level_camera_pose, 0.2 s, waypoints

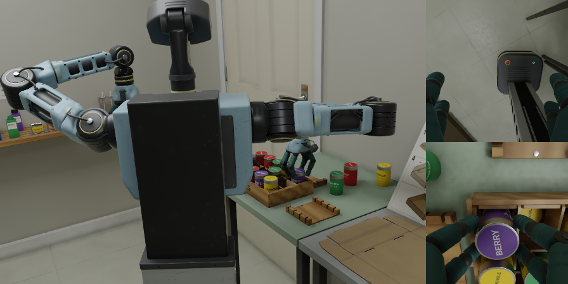R 257 572 1339, -2 100 0, -88 -2 -47, 35, tips 19 -26 130, 19 25 131, -19 25 130, -19 -26 131. L -295 356 1315, 0 100 0, 100 0 -4, 112, tips 19 66 131, 19 -66 131, -19 -66 131, -19 66 131. Base. Camera 649, -2 31 95, 100 7 0
R564643585498600500412498453035t500500500i500500500m500500500r500500500 L426589579500600500600500496112t500500500i500500500m500500500r500500500 B500500500

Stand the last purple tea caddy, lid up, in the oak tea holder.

R564640585498600500412498453044t500496500i500505500m500505500r500495500
